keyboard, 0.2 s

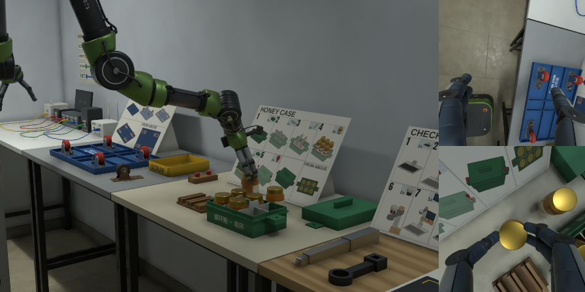R 90 409 1670, 34 94 4, 13 -1 -99, 37, tips 0 -27 144, 12 27 146, -12 28 147. L -822 258 2262, 2 97 24, 76 -17 63, 126, tips 0 75 145, 12 -74 147, -12 -74 147. Base. Camera 507, 0 19 98, 100 0 0

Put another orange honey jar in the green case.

R> d2 r29 s33 x15
